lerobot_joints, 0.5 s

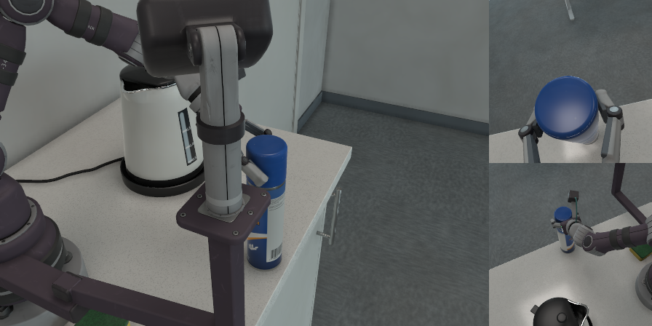R joints 13 29 -15 104 39 17 -137, 219 -284 189, 0 -78 -63, -100 0 0, 55. Camera -233 -476 536, 73 37 -58, 44 -90 -1
{"j1.pos": 13.5, "j2.pos": 29.2, "j3.pos": -15.4, "j4.pos": 104.4, "j5.pos": 39.1, "j6.pos": 16.7, "j7.pos": -137.3, "grip.pos": 60}

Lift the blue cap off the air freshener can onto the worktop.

{"j1.pos": 13.0, "j2.pos": 27.5, "j3.pos": -15.9, "j4.pos": 103.3, "j5.pos": 39.7, "j6.pos": 18.6, "j7.pos": -139.3, "grip.pos": 49}
